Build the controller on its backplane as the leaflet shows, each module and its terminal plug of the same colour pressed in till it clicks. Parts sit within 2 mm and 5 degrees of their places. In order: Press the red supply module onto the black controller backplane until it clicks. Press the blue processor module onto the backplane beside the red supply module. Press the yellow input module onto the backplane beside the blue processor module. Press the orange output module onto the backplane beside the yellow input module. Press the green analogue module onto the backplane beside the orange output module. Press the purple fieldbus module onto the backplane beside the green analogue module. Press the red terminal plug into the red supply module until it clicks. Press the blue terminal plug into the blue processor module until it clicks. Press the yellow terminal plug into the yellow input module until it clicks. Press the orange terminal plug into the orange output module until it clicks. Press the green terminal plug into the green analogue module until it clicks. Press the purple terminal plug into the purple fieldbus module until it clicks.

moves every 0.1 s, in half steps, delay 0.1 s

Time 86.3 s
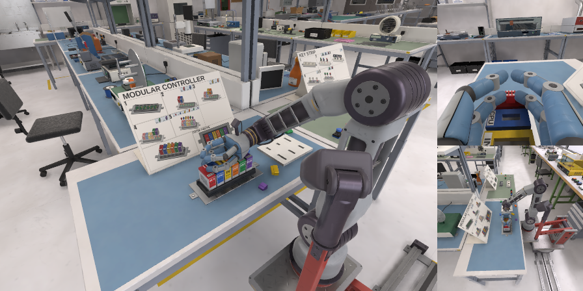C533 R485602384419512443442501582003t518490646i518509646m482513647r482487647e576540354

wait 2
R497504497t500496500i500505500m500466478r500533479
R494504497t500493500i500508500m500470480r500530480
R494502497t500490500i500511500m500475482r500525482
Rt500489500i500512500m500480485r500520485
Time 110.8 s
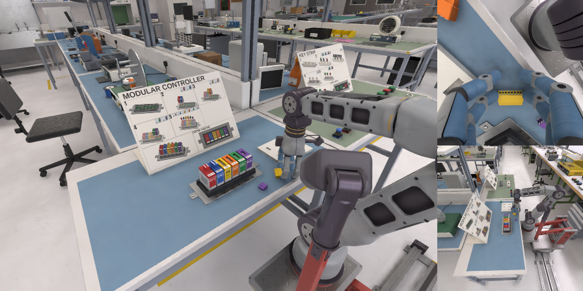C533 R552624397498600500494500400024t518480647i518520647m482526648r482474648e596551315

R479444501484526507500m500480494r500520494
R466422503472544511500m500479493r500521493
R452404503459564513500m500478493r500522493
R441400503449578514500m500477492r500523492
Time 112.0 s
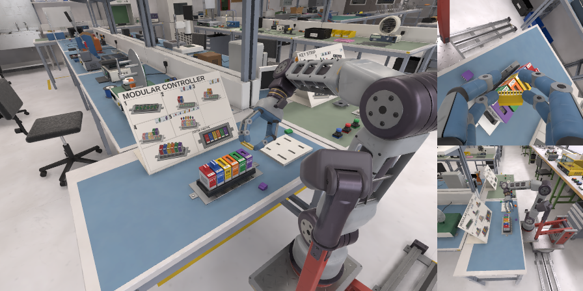C533 R516592395443556439419448528024t518480647i518520647m482526648r482474648e578541345

R432508497411556493500r500531487
R436510496414548493500m500468486r500532486
R445514496424538494500m500467485r500533486
R456518496441528497500m500466485r500534485
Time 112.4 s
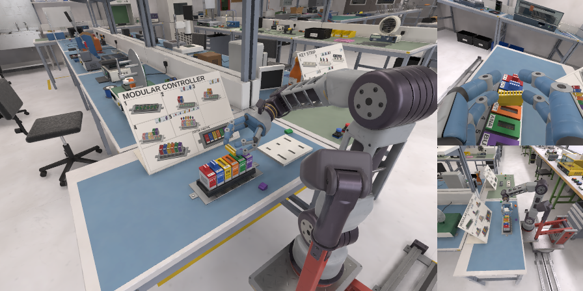C533 R503593394425523438435484574024t518480647i518520647m482526648r482474648e576540351

R472522497462518499500m500465484r500535484
R484520499479510499500r500536484
R494512500490504499500m500464483r500537483
Rm500463483
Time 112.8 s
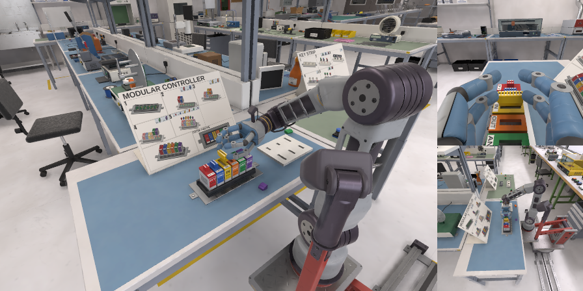C533 R499596394420512442441501581024t518480647i518520647m482526647r482474648e575540354

Rm500462482r500538482
Rr500539482
R499502499m500461481r500540481
R496506496m500460481
R493510496501500499500r500541481
R493512496m500459480r500541480
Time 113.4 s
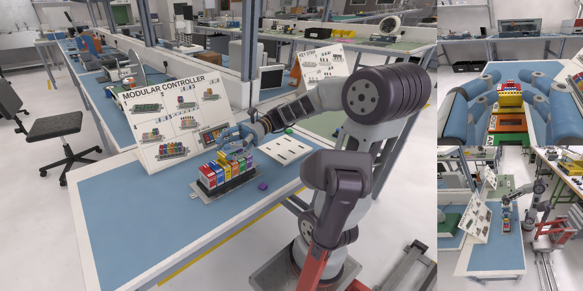C533 R498597393420512442441500581024t518480647i518520647m482525647r482474648e575540355

R496512496
R499510499
R500508500
R500508500
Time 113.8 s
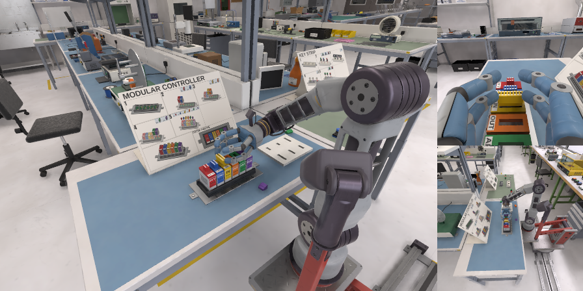C533 R497599393420513442441500581024t518480647i518520647m482525647r482474648e575540355

R499510499
R499512499
R499514499
R499516501
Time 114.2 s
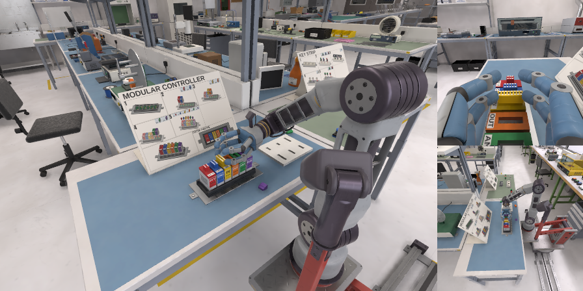C533 R497601392420513442441500581024t518480647i518520647m482525647r482474647e575540356

R499514501
R500514500
R500508500
R499504499
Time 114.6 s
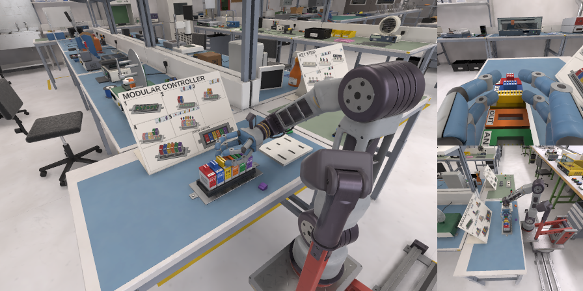C533 R498602393420513442441500581024t518480647i518520647m482525647r482474647e574540357

R497502500
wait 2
Rt500498500i500502500m500461481r500540481
R496502499t500495500i500505500m500464482r500537482
R494502497t500492500i500509500m500468484r500533484
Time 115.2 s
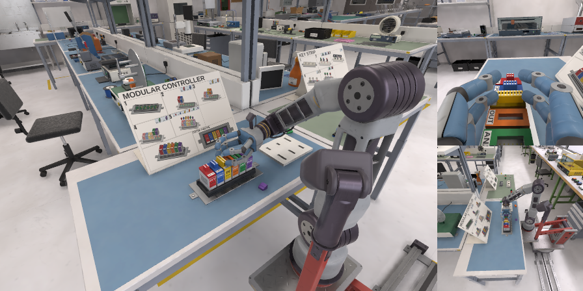C533 R498601393420513442441500581027t518478647i518521647m482525647r482474647e574540357

Rt500490500i500511500m500472486r500529486
Rt500489500i500512500m500477489r500525488
Rt500489500i500512500m500482491r500520491
Rt500489500i500511500m500487494r500515493
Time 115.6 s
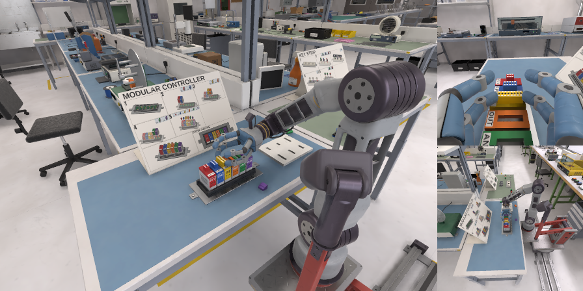C533 R497601392420513442441500581053t518466647i518534647m482526645r482473645e574540357

R499500499m500490495r500512495
Rm500492497r500509496
Rm500495498r500507498
Rm500498500r500504499
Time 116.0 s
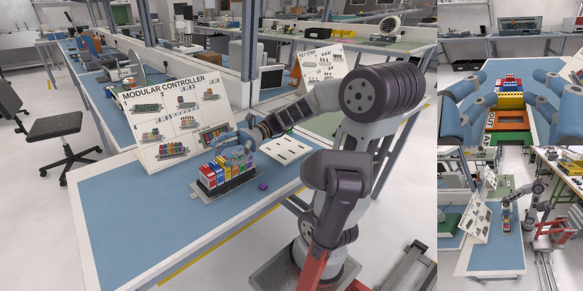C533 R497601392420513442441500581067t518458647i518541647m482527644r482473644e574540357

R501498501m500501500r500501500
Rm500503501r500498501
Rm500505502r500496502
Rm500508502r500494502
Rm500511502r500491502
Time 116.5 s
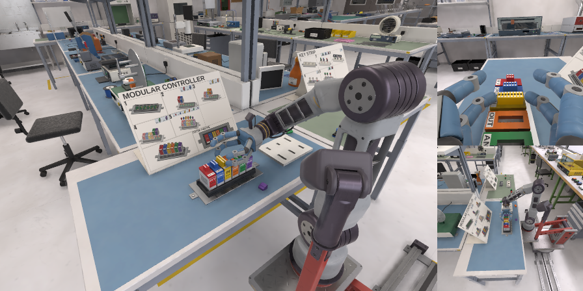C533 R497601392420513442441500581067t518458647i518541647m482532646r482469646e575540356

Rm500510501r500490501
Rr500492501
Rr500495500
hold
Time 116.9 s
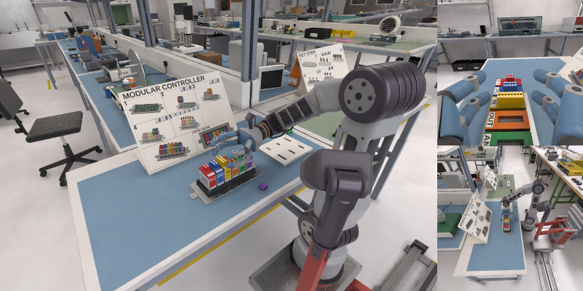C533 R497601392420513442441500581067t518458647i518541647m482541647r482459647e574540356

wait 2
R500488500t500503500i500497500m500497500r500503500
R504476501499498496500t500505500i500495500m500495500r500505500
R527464507496496479500
R557460514491496458500t500505500i500495500m500495500r500505500
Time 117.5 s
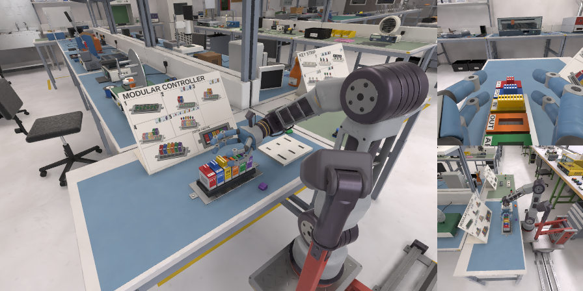C533 R498598392421515441441502580061t518462647i518539647m482539647r482461647e575540354

R591468523489498432500t500505500i500495500m500495500r500505500
R617484530486500412500t500509498i500487498m500487498r500513498
R632492532487508400500t500501500i500499500m500499500r500501500
R636494534494514395500t500499500i500501500m500501500r500499500
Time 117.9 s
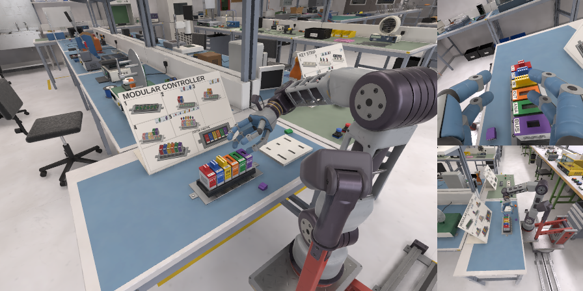C533 R518594398437547438451537579045t518469646i518530646m482530646r482470646e576541347

R636494534501520394500m500504501
R636498534507526397500
R636506531516534400500
R633516531524536402500
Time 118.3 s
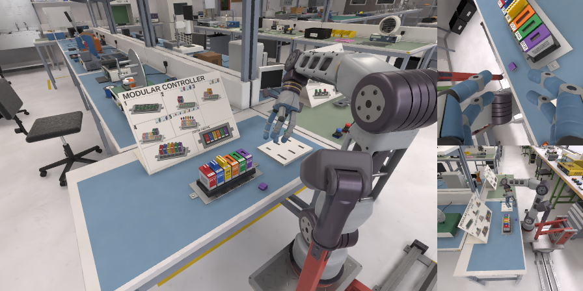C533 R550594406480585451508552585051t518467647i518533647m482533647r482467647e576541345

R627536528531538409500
R617554527535536419500
R595564521532528436500
R571562517528520455500
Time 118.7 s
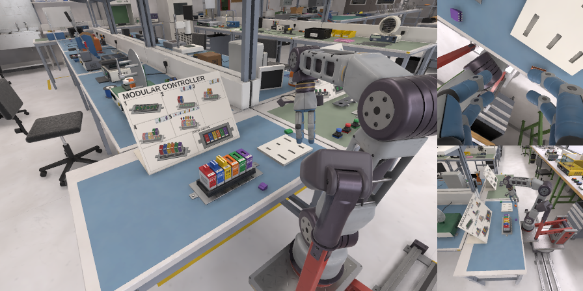C533 R573602412516594469548520586051t518467647i518533647m482533647r482467647e577542338

R544550510520512472500
R524534504513506484500
R508518503
R503508500
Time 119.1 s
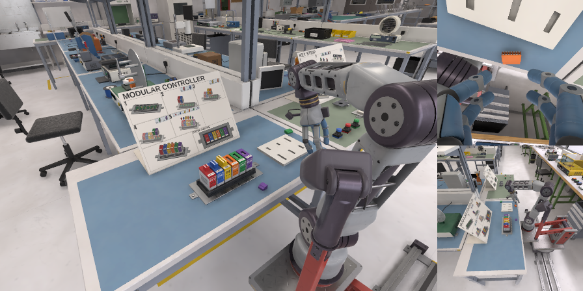C533 R581611414530593479557501582051t518467647i518533647m482533647r482467647e578542336

hold
hold
R500508500
R501518499
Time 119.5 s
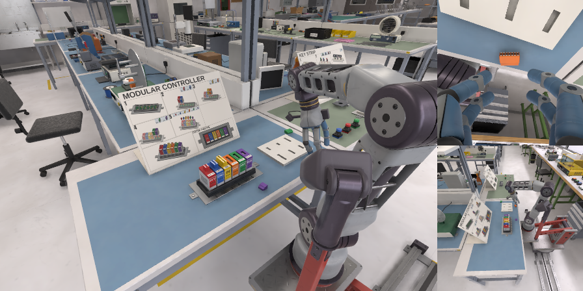C533 R581612414531593479556500583051t518467647i518533647m482533647r482467647e578542336

R501532499
R501540496
R500540497
R501536499
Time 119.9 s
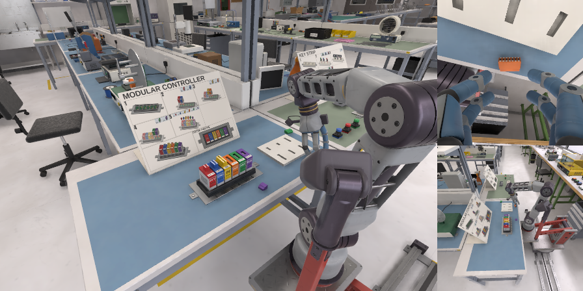C533 R582620414531593479556500583051t518467647i518533647m482533647r482467647e577542336

R500526500
R500516500
hold
hold
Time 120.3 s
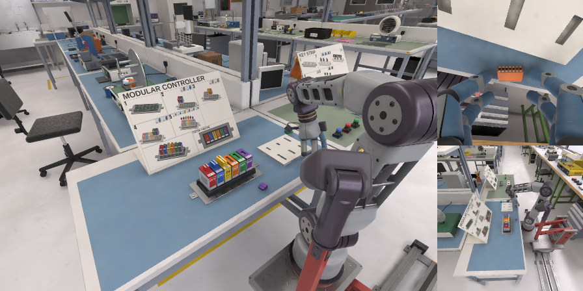C533 R582623414531593479556500583051t518467647i518533647m482533647r482467647e577542337

hold
Rt500504500i500497500m500496500r500503500
Rt500505500i500495500m500495500r500505500
Rt500505500m500495500
Rt500505500i500495500m500495500r500505500
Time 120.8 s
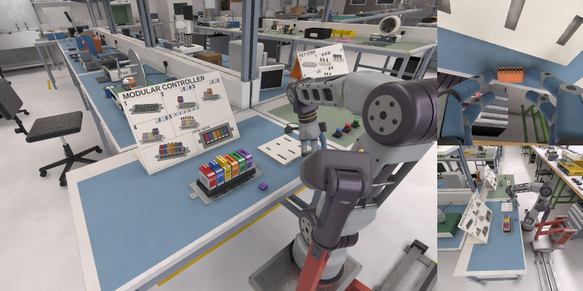C533 R582623414531593479556500583044t518470647i518530647m482530647r482470647e577542337

Rt500505500i500495500m500495500r500505500
Rt500504499i500494499m500494499r500506499
Rt500514495i500479493m500479493r500521493
Rt500519493i500473490m500473489r500527490
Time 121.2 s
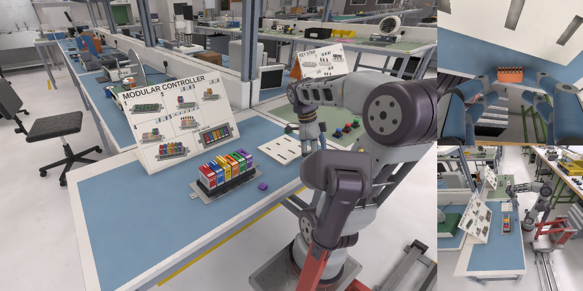C533 R582623414531593479556500583033t518476646i518525646m482520645r482479645e577542337

R499496499501496499500t500516495i500477492m500481493r500519493
R496486499503488500500t500513496i500482494m500496499r500504499
R490474493501474501500t500510498i500487497m500505503r500495503
R483466489500456503500t500507499i500490498m500508504r500492504
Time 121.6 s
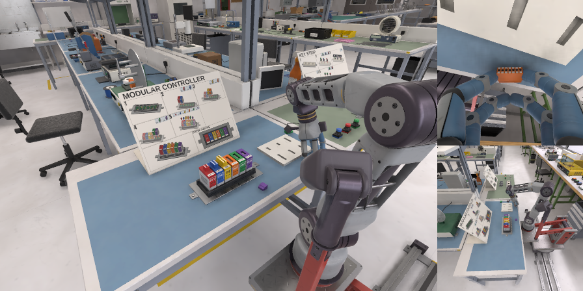C533 R581622413532593482551499586032t518476646i518524646m482507641r482493641e579543334

R476468482500434503500t500505499i500493499m500509504r500491504
R470478479501414501500t500504499i500494499m500508503r500491503
R469490477500404500500t500503499i500495499m500507502r500493502
R469500477500402497500i500496499m500505501r500495501
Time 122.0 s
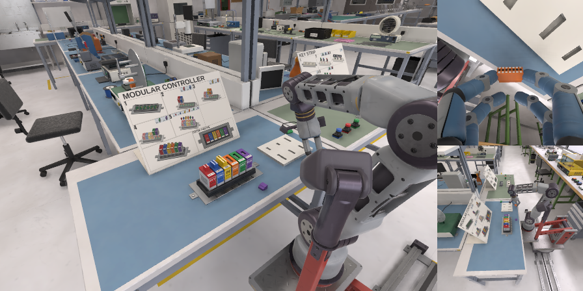C533 R576616410536593500503499600033t518476647i518525647m482516645r482483645e589547322

R470514479501408496500t500502499i500497499m500504501r500496501
R476528482501422496500m500503501
R484532487500442497500r500497501
R492530492500464497500t500502500i500497500m500502500r500498500
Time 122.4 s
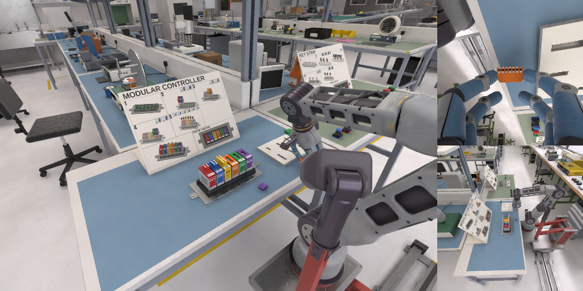C533 R571620407532592522445500584034t518475646i518526647m482521646r482479646e602553315

R494520494501482499500i500498500
R497510497500492500500r500499500
Rm500501500
hold
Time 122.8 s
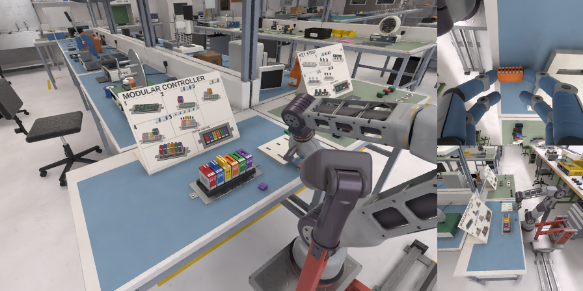C533 R570623406530592526435500576035t518476647i518526647m482522646r482477646e605555314

Rt500501499
Rt500501500i500499500
Rt500501500i500500501
Rt500499500i500501500
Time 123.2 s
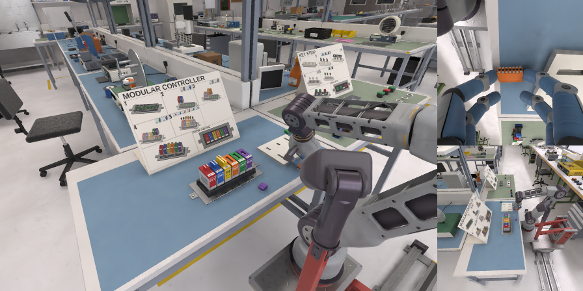C533 R570623406530592526435500576035t518475647i518527647m482522646r482477646e605555314

Rm500501500r500499500
Rt500498500i500501499m500502500r500498500
Rt500498500i500502500r500497500
Rt500495500i500505500m500506500r500495500
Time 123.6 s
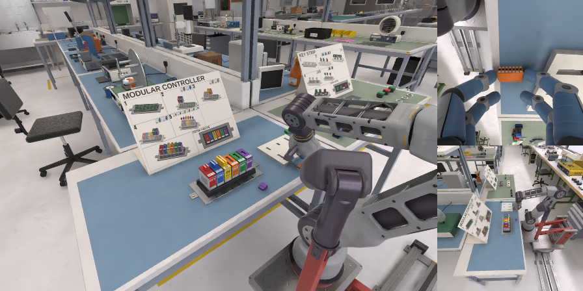C533 R570623406530592526435500576038t518474647i518527647m482523646r482476646e605554314

Rt500496500i500503500r500495500
hold
Rm500503500
R499500499499500501500
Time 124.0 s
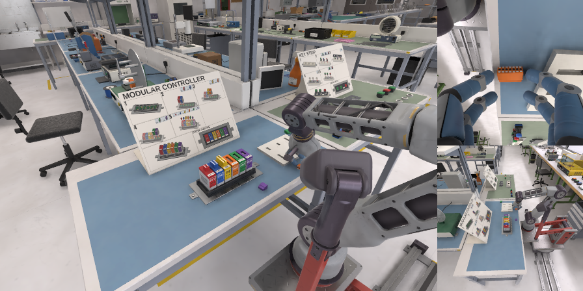C533 R570623406530592526435500576045t518470647i518531647m482529646r482471646e605554314

R494502497494500506500
R490502493489500514500
R484504487480500523500
R480504483476500530500
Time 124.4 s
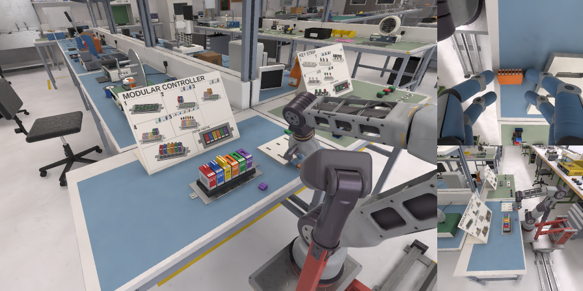C533 R568624404522596518435500576045t518470647i518530647m482530646r482471646e600554311

R479506482473500533500
R482504484477500528500
R487502490484500518500
R492502494490500510500
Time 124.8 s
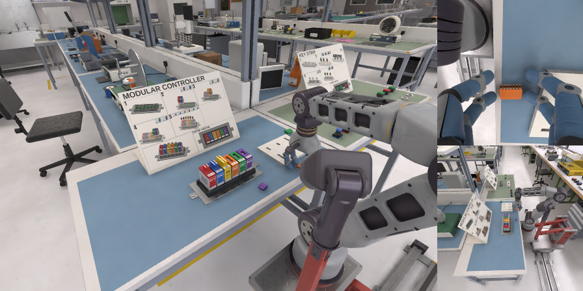C533 R564625401504600504435500576045t518470647i518530647m482530646r482471646e588553310

R497502497496500504500
hold
hold
hold
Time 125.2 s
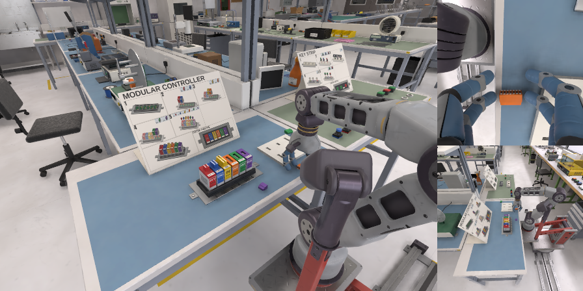C533 R563625400501600501435500576045t518470647i518530647m482530646r482471646e587552310

R499500499t500504500i500496500m500497501r500503501
Rt500505500i500494500m500496501r500505501
Rt500505500m500496500r500505500
R501500501t500505500i500494500m500494500r500506500
Rt500505500i500494500m500494500r500506500
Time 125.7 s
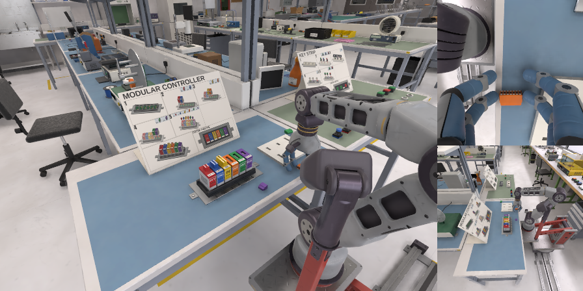C533 R563625400501600501435500576035t518475647i518525647m482527647r482475647e587552310

Rt500505500i500494500m500499500r500501500
Rt500505500i500494500
Rt500505500i500494500m500500499
Rt500505500i500494500r500501499
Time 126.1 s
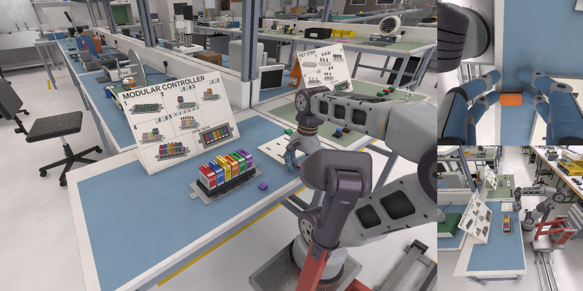C533 R563625400501600501435500576022t518481647i518518647m482526647r482475647e587552310

Rt500505500i500494500
Rt500505500i500494500
Rt500505500i500494500
Rt500505500i500494500
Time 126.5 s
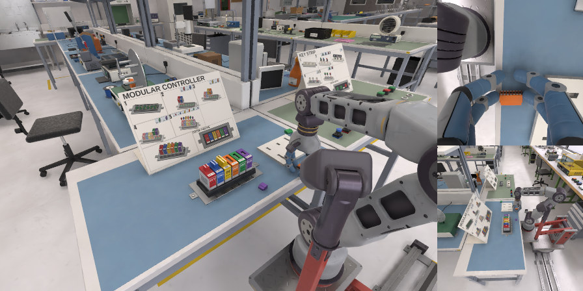C533 R563625400501600501435500576009t518487647i518512647m482527647r482475647e587552310

Rt500505500i500494500
Rt500505500i500495500
Rt500491500i500510500m500489500r500509500
Ri500511499m500487500r500511500
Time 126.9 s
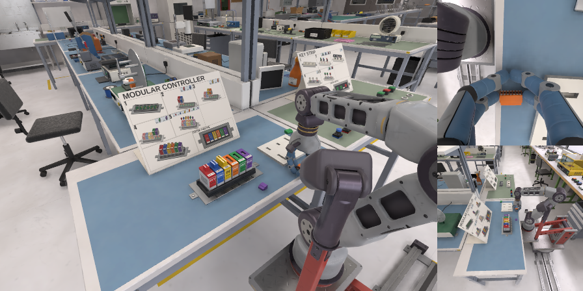C533 R563625400501600501435500576000t518492647i518507648m482526647r482475647e587552310

Rm500486499r500512499
R500500500t500497500m500486498r500512498
Rm500485497r500514497
Rm500483496r500515496
